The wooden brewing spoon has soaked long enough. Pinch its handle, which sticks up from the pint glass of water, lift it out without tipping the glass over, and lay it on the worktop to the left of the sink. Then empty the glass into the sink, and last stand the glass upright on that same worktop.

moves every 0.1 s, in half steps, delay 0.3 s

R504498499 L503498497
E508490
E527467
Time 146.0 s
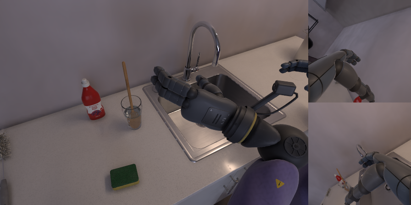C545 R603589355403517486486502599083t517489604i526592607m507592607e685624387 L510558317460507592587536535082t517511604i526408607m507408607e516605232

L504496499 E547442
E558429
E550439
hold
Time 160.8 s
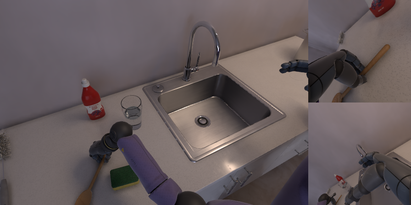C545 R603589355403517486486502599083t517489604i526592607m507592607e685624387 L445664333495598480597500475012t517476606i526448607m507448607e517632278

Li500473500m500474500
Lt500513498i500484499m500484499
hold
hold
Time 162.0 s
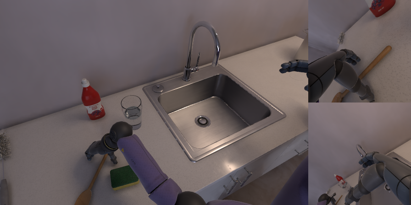C545 R603589355403518486486502599083t517489604i526592607m507592607e685624387 L445664333495598480597500475082t517511604i526408607m507408607e517632278

L504430500512496500500
L506416499517494502500e489472493
L510414501522492501500
L518424503526490501500
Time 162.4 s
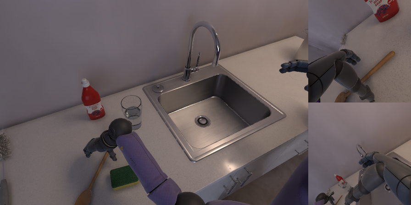C545 R603589355403518486486502599083t517489604i526592607m507592607e685624387 L445657334495599485597501477082t517511604i526408607m507408607e517631277

L527438507531490501500
L535460508535488500500
L537476508535488500500
L538484510533488501500
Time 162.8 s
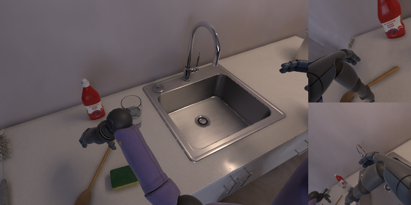C545 R603589355403517486486502599083t517489604i526592607m507592607e685624387 L447641335495600502598505483082t517511604i526408607m507408607e515627274

L538484510533488501500
L541484511535488500500
L541486511535488500500
L539490512535490500500
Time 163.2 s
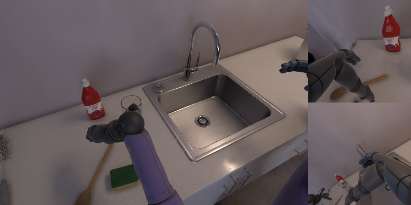C545 R603589355403518486486502599083t517489604i526592607m507592607e685624387 L455636338493596527599509494082t517511604i526408607m507408607e515631267

L539494514534490503500
L539498514533488501500e516536488
L540500516535488500500
L540502516535488500500
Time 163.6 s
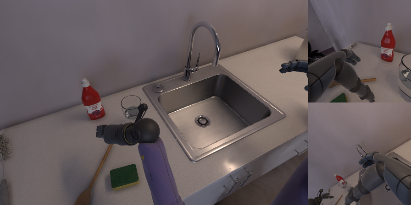C545 R603589355403518486486502599083t517489604i526592607m507592607e685624387 L463634341489586550599510506082t517511604i526408607m507408607e518639262

L538504517533488501500
L538506517533488501500
L539506519533488501500
L539506519533490501500
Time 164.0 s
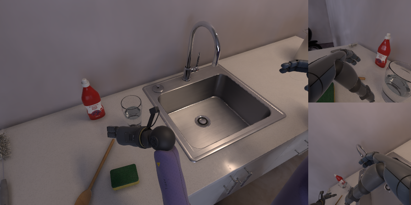C545 R603589355403518486486502599083t517489604i526592607m507592607e685624387 L471634345483570570598507517082t517511604i526408607m507408607e522648260

L535506516531490501500
L525504511522492501500
L516500507514496501500
L509498504507498500500
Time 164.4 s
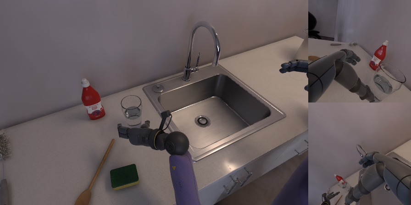C545 R603589355403518486486502599083t517489604i526592607m507592607e685624387 L478635350476550583596502527082t517511604i526408607m507408607e530659262

hold
L503496498
hold
hold
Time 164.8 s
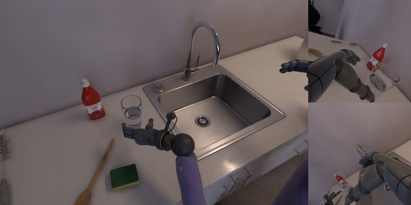C545 R603589355403517486486502599083t517489604i526592607m507592607e685624387 L481636352473542586595500530082t517511604i526408607m507408607e535664264

Lt500504498i500496498m500496498
Lt500511495i500489494m500489494
Lt500516490i500483489m500487492
Lt498516488i500484488m500487490
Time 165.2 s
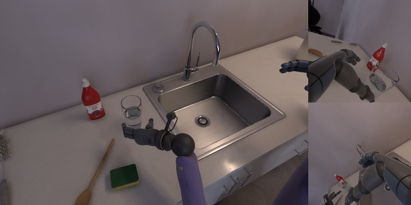C545 R603589355403517486486502599083t517489604i526592607m507592607e685624387 L481636351473542586595500530082t517511604i526408606m507408606e535664264

Lt499510491i500489491m500490492
Lt500505494m500494494
Lm500497497
hold
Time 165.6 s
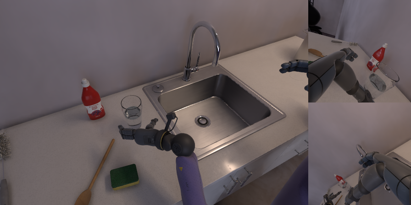C545 R603589355403517486486502599083t517489604i526592607m507592607e685624387 L481636351473543586595500530082t516528594i526392596m507392596e535664264

Le494494497
Le481482483
Le469468472
Le466462469
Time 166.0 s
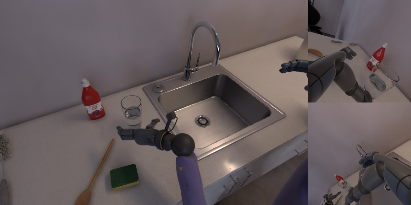C545 R603589355403517486486502599083t517489604i526592607m507592607e685624387 L481636351473543586595500530082t517531590i526387592m507387592e535664264

L503496501e465458472
Le466456474
Le469454474
Le474462480
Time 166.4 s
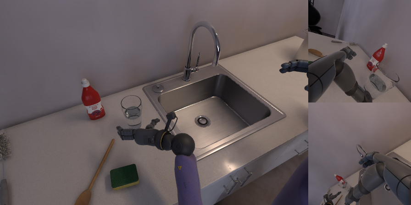C545 R603589355403517486486502599083t517489604i526592607m507592607e685624387 L481636351473543586595500530082t517531590i526387592m507387592e529658258

hold
hold
L503496498
hold
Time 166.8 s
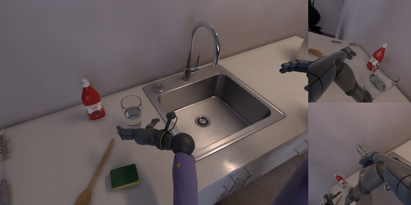C545 R603589355403518486486502599083t517489604i526592607m507592607e685624387 L481636352472543586595500531082t517531590i526387592m507387592e523648252

hold
L501500506t500496505i500508507m500508507
L497506515t500489509i500512509m500512509
L492512530t500490509i500512509m500512509
